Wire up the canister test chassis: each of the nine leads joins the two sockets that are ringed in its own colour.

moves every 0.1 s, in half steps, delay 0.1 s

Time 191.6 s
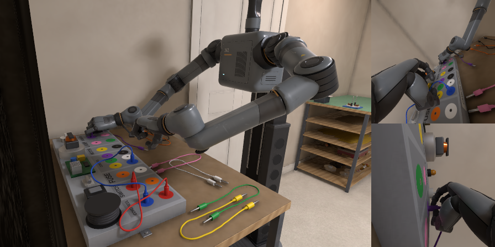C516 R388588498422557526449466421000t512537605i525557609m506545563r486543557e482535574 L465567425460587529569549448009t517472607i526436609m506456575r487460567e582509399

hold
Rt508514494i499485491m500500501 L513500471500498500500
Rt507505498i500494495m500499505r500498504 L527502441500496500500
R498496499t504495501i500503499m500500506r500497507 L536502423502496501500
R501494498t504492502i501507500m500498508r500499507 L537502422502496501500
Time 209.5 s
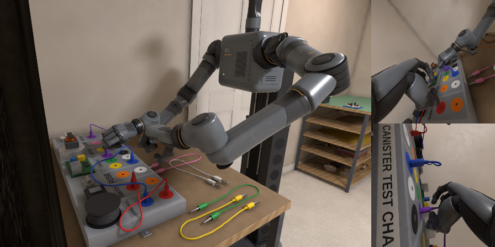C516 R423584447419556480491455411009t518528608i526565609m506544576r487540567e499549558 L475568402459587528571550451009t517472607i526436609m506456575r487460567e588507398

hold
hold
R501498498e486492503
R501500498e467478508
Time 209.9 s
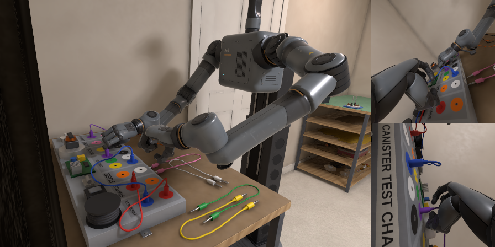C516 R423584447419556480491455411009t518528608i526564609m506544575r487540567e499549558 L475568402459587528571550451009t517472607i526436609m506456575r487460567e588507398

R500500500e456466510
R502502501e453460508
Re455458505
Re456456499
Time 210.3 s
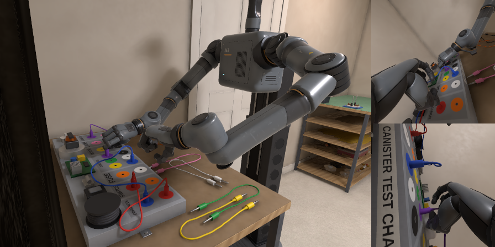C516 R423584447419555480491455411009t518528608i526564609m506544575r487540567e490543559 L475568402458587528571550451009t517472607i526436609m506456575r487460567e588507398

R501500498e458454495
R503502499501498498500e461452490
Re465450488
R500502500e468448483
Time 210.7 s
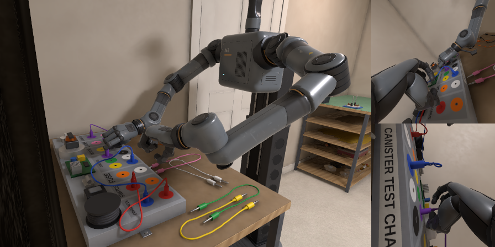C516 R423584447419555480492455411009t518528608i526564609m506544575r487540567e481533559 L475568402459587528571550451009t517472607i526436609m506456575r487460567e588507398

Re470450479
R502500501e474448474
R502500501e479448473
R502500501e483448471
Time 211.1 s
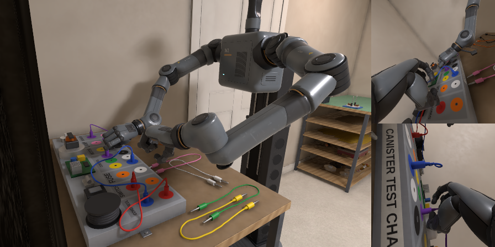C516 R423583447419555479492455411009t518528608i526564609m506544575r487540567e475522555 L475568402459587528571550451009t517472607i526436609m506456575r487460567e588507398

R514488504e484458488
R526472507501502498500
R532466508500508496500
R536468506498514492500
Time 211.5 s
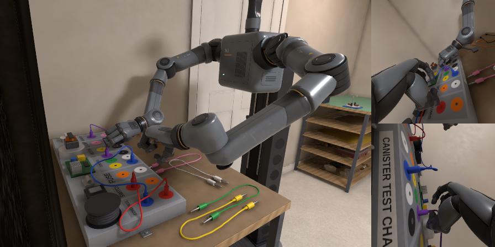C516 R426581448419556480491455411009t518528608i526564609m506544575r487540567e471513552 L475568401459586528571550451009t517472607i526436609m506456575r487460567e588507398

R531472503494522487500
R527482502492528483500
R525486501493532481500e507510488
R525488501493532481500e509510482
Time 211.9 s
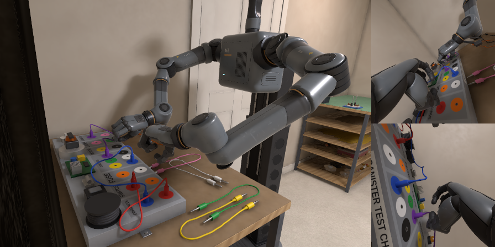C516 R433575449424564491470453417009t518528608i526564609m506544575r487540567e471513554 L475568402459587528571550451009t517472607i526436609m506456575r487460567e588507398

R524486503489532484500e510514483
R526488504489532484500
R525490501489530484500
R525492501489530484500
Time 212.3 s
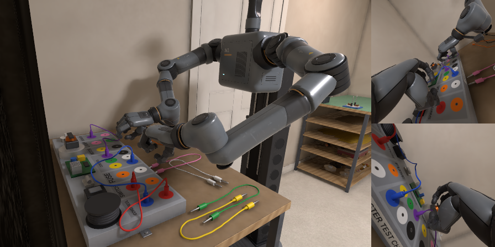C516 R439573450432573502446452431009t518528608i526564609m506544575r487540567e473516550 L475568402459587528571550451009t517472607i526436609m506456575r487460567e588507398

R525492501489532484500
R527492502488532485500
R527492502487532487500
R527494502485532486500e519516477
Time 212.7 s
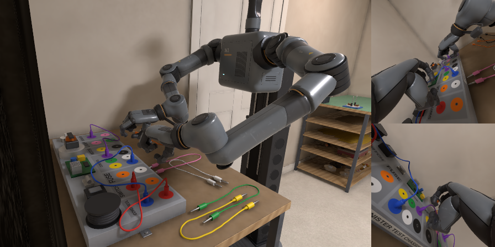C516 R445572451442581509427454450009t518528608i526564609m506544575r487540567e477521546 L475568402459587528571550451009t517472607i526436609m506456575r487460567e588507398

R525494501485530486500
R526496500485530486500
R528498501485532486500
R528496501484532488500
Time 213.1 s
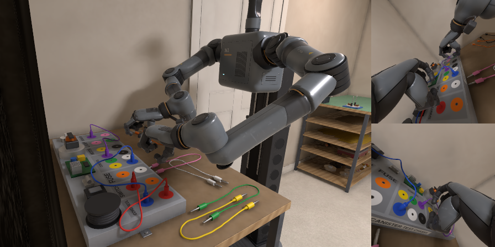C516 R451571451454588511413458474009t518528608i526564609m506544575r487540567e481525542 L475568402459587528571550451009t517472607i526436609m506456575r487460567e588507398

R525498501483530490500
R525500501485530491500
R527504502483532490500
R528506501482532491500e524512480
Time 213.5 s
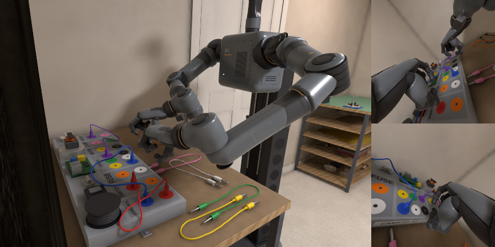C516 R457571451464593509407463500009t518528608i526564609m506544575r487540567e487529537 L475568402459587528571550451009t517472607i526436609m506456575r487460567e588507398

R526506500482530491500e524512480
R523508500482530491500
R525512501482532491500
R522514502481532493500
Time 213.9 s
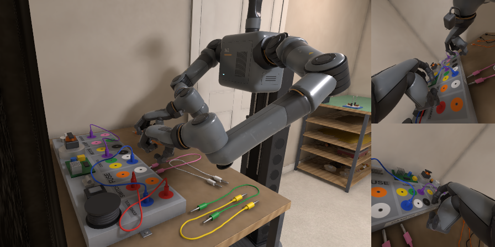C516 R463573451471596503408471526009t518528608i526564609m506544575r487540567e493533533 L475568402459587528571550451009t517472607i526436609m506456575r487460567e588507398

R523516500480530495500e520508487
R522518502482530496500e512500488
R518518502482530496500e510498487
R516522501480530495500e509500489
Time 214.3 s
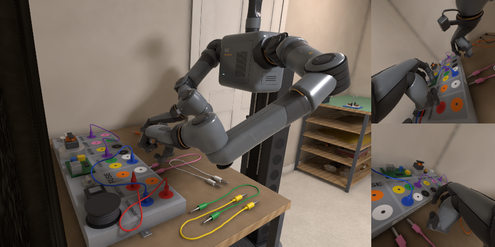C516 R468577451474597495416480550009t518528608i526564609m506544575r487540567e497535530 L475568402458587528571550451009t517472607i526436609m506456575r487460567e588507398

R516522501479532496500e508500491
R513522501480532497500e507500493
R512524500480530497500e507500493
R513524498480530497500e506500494
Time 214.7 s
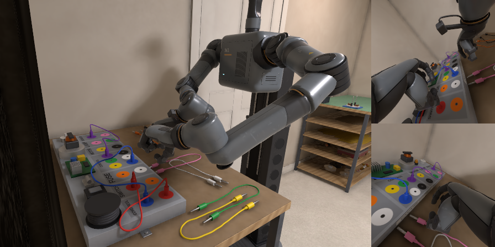C516 R471582450474596486430491571009t518528608i526564609m506544575r487540567e499535529 L475568402459587528571550451009t517472607i526436609m506456575r487460567e588507398

R512524500479530499500e505500496
R511524502478530501500e505502496
R511528502480530502500e509502496
R510528499481528500500e531520496
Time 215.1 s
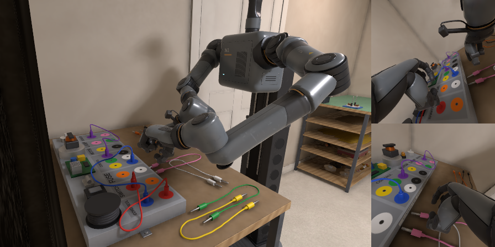C516 R473587450470593477447504585009t518528608i526564609m506544575r487540567e500535528 L475568402458587528571550451009t517472607i526436609m506456575r487460567e588507398

R507524500488518500500e536526499
R506518501496508500500e523518500
R504508500
hold
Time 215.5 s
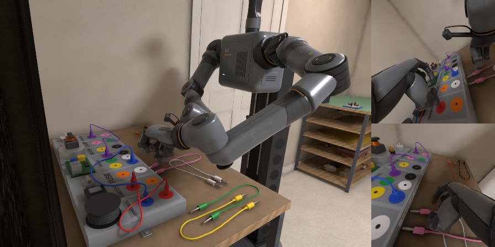C516 R475592450467591474457510590009t518528608i526564609m506544575r487540567e506539527 L475568402458586528571550451009t517472607i526436609m506456575r487460567e588507398

hold
R491516499
R485530498
R486534496499500502500
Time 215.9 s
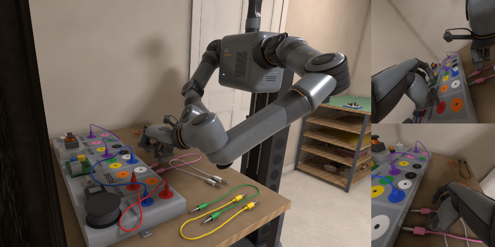C516 R473594450467591474457510590009t518528608i526564609m506544575r487540567e506539527 L475568402458587528571550451009t517472607i526436609m506456575r487460567e588507398

R489530495
R491526499
R497522501
R500520500
